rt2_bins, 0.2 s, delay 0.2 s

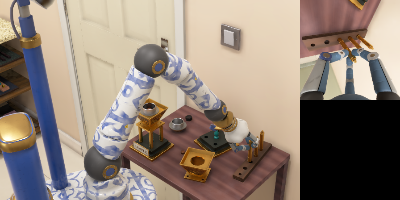R 608 48 101, 60 5 -80, 80 7 60, 11, tips 0 -13 145, 12 6 146, -12 6 146. Camera -175 -1080 1171, 29 79 -54, 92 -38 -5

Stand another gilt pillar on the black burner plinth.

0 110 154 136 128 128 142 255 128 128 128 128 128 128 128 128 128
